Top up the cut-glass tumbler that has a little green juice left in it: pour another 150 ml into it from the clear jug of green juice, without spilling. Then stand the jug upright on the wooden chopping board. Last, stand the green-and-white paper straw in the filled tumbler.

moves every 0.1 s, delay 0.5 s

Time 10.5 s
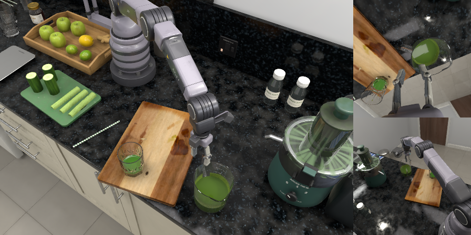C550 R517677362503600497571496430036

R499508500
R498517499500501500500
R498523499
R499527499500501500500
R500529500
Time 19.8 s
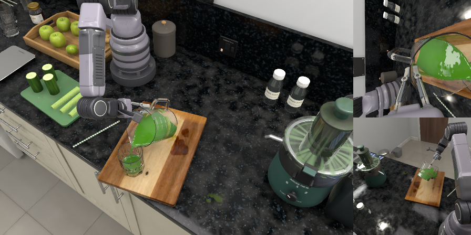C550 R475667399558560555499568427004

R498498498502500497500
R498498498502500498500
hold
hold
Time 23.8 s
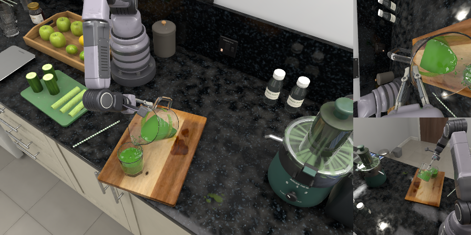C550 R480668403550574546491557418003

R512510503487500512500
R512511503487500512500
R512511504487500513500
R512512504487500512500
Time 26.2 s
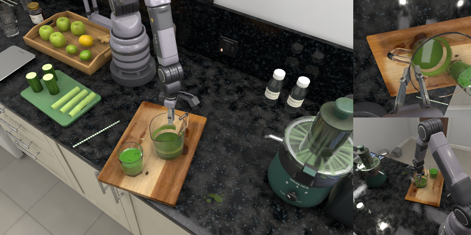C550 R496692409500600495476495403019

R500480501
R500468502
R490467498502497500500
R472477492505492500500
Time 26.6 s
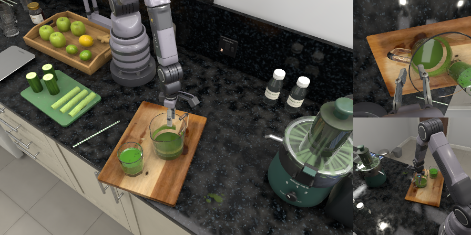C550 R496691409500600495476495403028

R455491488508487500500
R445504486510484499500
R440512485511482497492
R439514487510482495500
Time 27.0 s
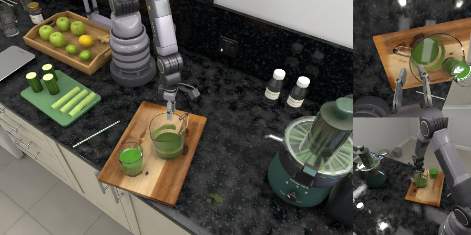C550 R493679409500600497479497402028

R439513490509482493500
R438513492508482490500
R439514494507482488500
R439514495505482486500
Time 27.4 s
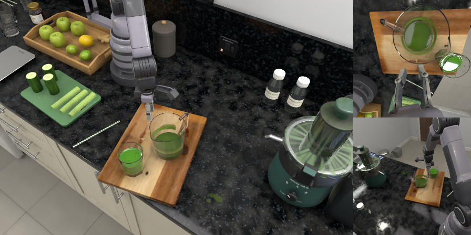C550 R472680404502599510499510401028

R438513498502482484500
R438513500500482482500
R442514502498483482500
R447514503497485483500
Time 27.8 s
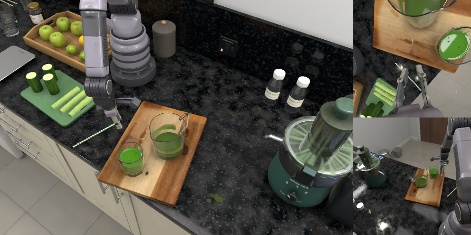C550 R443686400513596525530520407020

R461519504497489486500
R482529506498494492500
R497532506499497497500
R502524504500499499500
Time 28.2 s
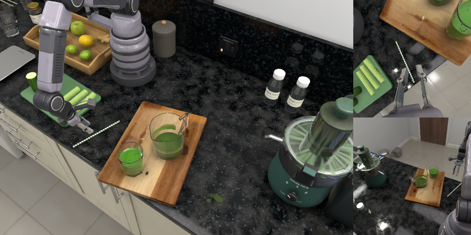C550 R420691400529591530553511416020

R502513502
hold
hold
hold
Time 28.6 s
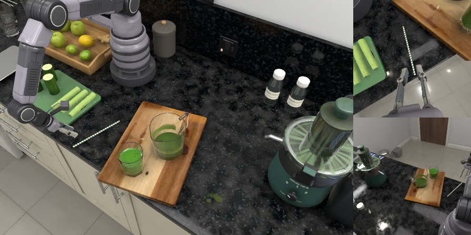C550 R410703402539587531563500422020

R502505502500500500497
R504511504
R507518508
R508522509
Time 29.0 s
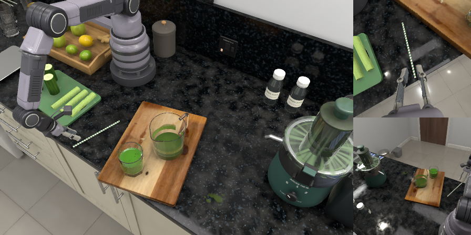C550 R410705403539587531563500422020

R507521508
R505516506
R503512503
R502509501
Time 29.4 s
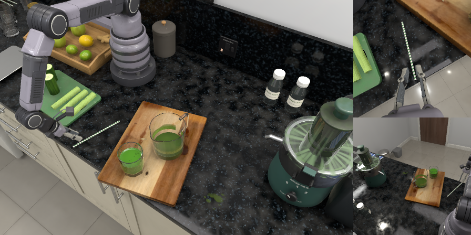C550 R412710404539587531563500422017

R501506501
R501506501500500500491
hold
hold
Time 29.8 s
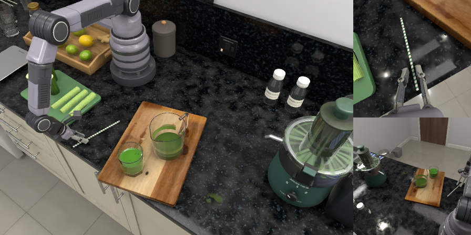C550 R414717407539586532563500422017

hold
R501507501499500501497
hold
R501506500500500500500
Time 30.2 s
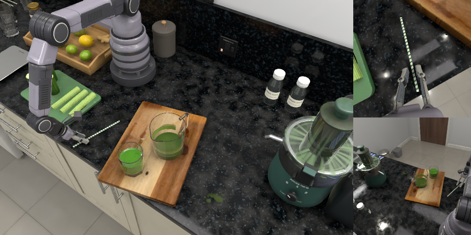C550 R414717407539586532563500422012

hold
hold
hold
R501501501
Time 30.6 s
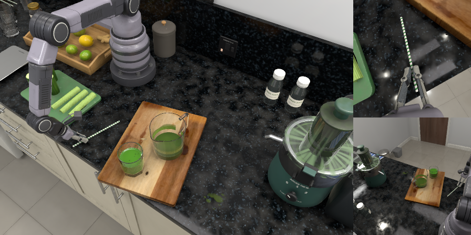C550 R414717407539587531563500422005

R502493501
R502478500500501501500
R502464498500501502500
R505455493502503507500
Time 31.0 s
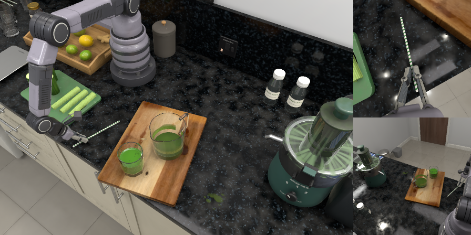C550 R414717407539586532563500422005

R511451488505506512500
R517449484506509518500
R520448481506511521500
R521449480504512523500
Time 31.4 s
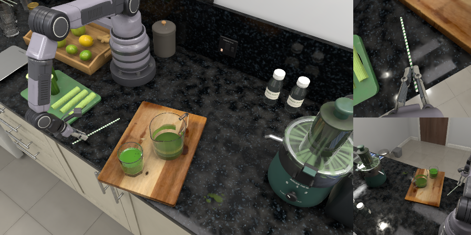C550 R415709407538587531562501422005

R522450480502513524500
R522455481499515524500
R522459482496515523500
R522463482493515522500
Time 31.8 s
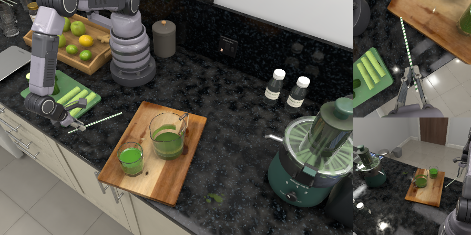C550 R421687401520592535550521416005

R521466483491515521500
R522469484489516519500
R522471485487516518500
R520476487486514516500
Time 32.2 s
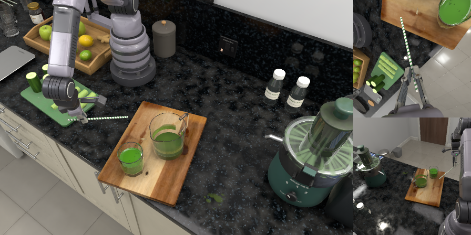C550 R431667392493594532522533408005

R517481489487512514500
R513492492490510510500
R509502494493507507500
R505510497496503504500
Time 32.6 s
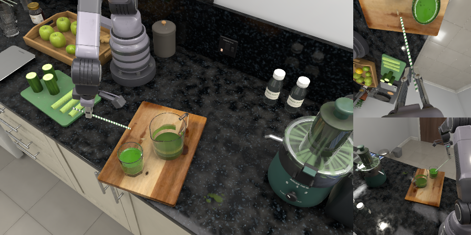C550 R441652385469593519489516402005

R502512499
R500508500
hold
R499501500
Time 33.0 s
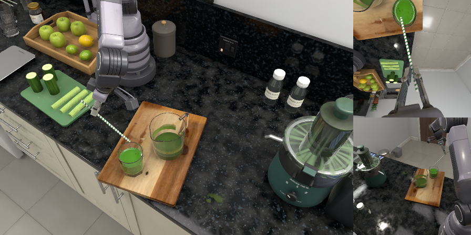C550 R446650381458590511475500403005

hold
R500501500
R501504500
R502509500
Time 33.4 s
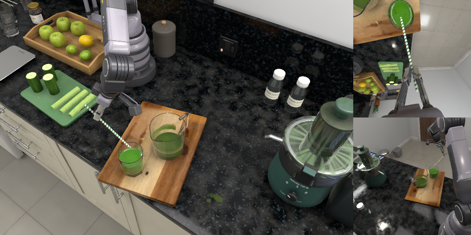C550 R446652381457590511475500403005

R503517499500500499500
R503524498
R504527498500500499500
R505526499499500498500
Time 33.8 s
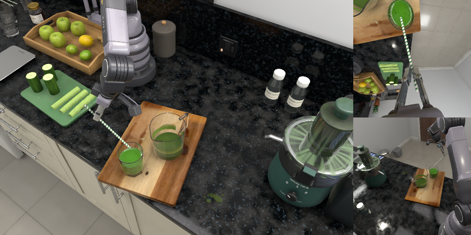C550 R446653381457590511476500403005

R505526499
R505525499500500498500
R504521499
R503518499
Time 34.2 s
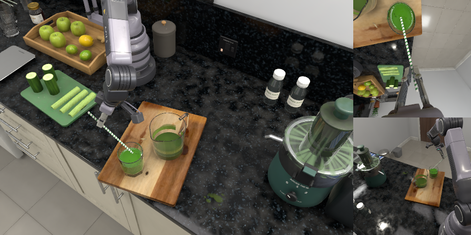C550 R448662380458590511476500403005

R502515499499500499500
R502513499499500498500
R501511500
R501509500
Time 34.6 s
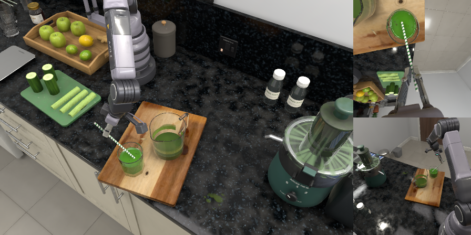C550 R450674380461591510475500403005

R501505500
hold
R500500500
hold
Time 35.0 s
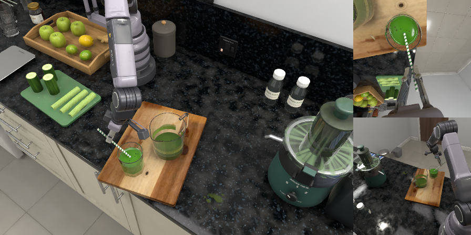C550 R450679380462592509475500403005

R500500500500500500518
hold
hold
hold
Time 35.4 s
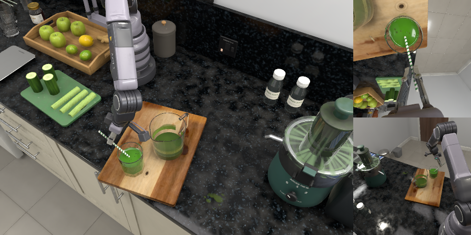C550 R451680380462592509475500403005

hold
hold
R500499500
R501496500
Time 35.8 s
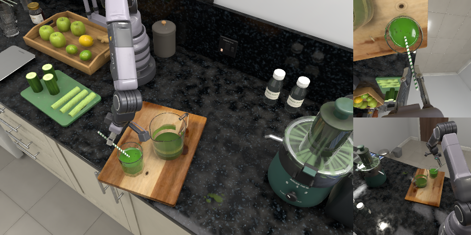C550 R451680380462592509475500403021

R503492499
R507484498
R509476498
R510469498
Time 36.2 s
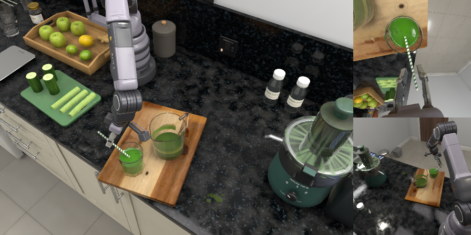C550 R451680380462592509475500403024

R510466497
R509467497
R507472499
R505480499
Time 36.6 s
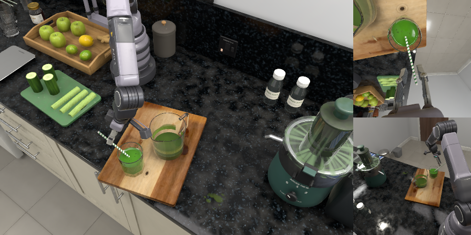C550 R453673379462592509475500403024

R503488499
R501494499
hold
hold
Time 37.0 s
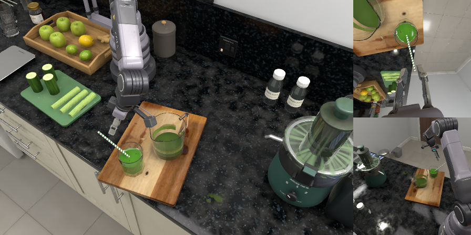C550 R457660378462592509475500403024

hold
hold
hold
hold
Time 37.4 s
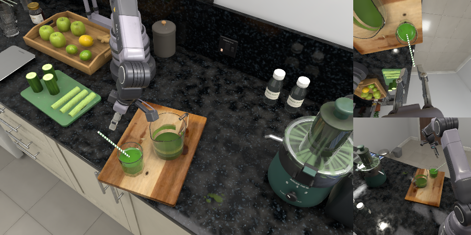C550 R458656378462592509475500403024

hold
hold
hold
hold
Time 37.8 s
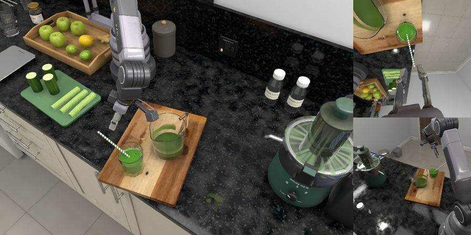C550 R458656378462592509475500403024

hold
hold
hold
hold
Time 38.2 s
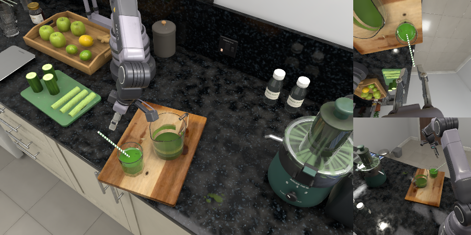C550 R458656378462592509475500403024

hold
hold
hold
hold
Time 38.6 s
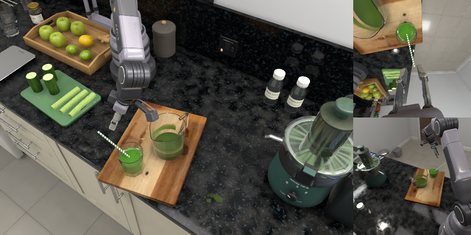C550 R458656378462592509475500403024

hold
hold
hold
hold
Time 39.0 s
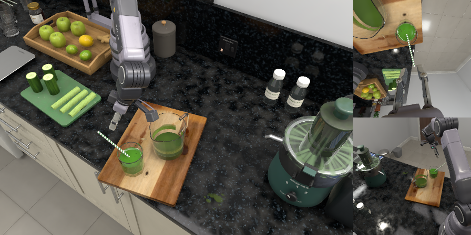C550 R458656378462592509475500403024

done
